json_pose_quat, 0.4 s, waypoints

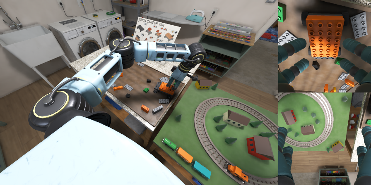R 546 -166 1301, 0 0 -100, 0 100 0, 112, tips 19 -66 131, 19 66 131, -19 66 131, -19 -66 131. L 539 149 977, -4 20 -98, -98 -21 -1, 49, tips 19 33 116, 19 -33 116, -19 -33 116, -19 33 116. Base. Head 40 53. Camera 112 48 1407, 46 39 -80, 64 -76 0
{"right": {"position": [0.546, -0.166, 1.301], "rotation": [0.001, 0.000, -1.000, 0.000], "gripper": 0.112, "thumb": [0.019, -0.066, 0.131], "index": [0.019, 0.066, 0.131], "middle": [-0.019, 0.066, 0.131], "ring": [-0.019, -0.066, 0.131]}, "left": {"position": [0.539, 0.149, 0.977], "rotation": [0.068, -0.773, 0.626, 0.079], "gripper": 0.049, "thumb": [0.019, 0.033, 0.116], "index": [0.019, -0.033, 0.116], "middle": [-0.019, -0.033, 0.116], "ring": [-0.019, 0.033, 0.116]}, "base": [0.000, 0.000, 0.000], "head": [0.700, 0.919]}

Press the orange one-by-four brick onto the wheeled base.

{"left": {"position": [0.485, 0.223, 0.985], "rotation": [0.072, -0.825, 0.551, 0.104], "gripper": 0.028, "thumb": [0.019, 0.023, 0.110], "index": [0.019, -0.024, 0.111], "middle": [-0.019, -0.025, 0.109], "ring": [-0.019, 0.025, 0.109]}}
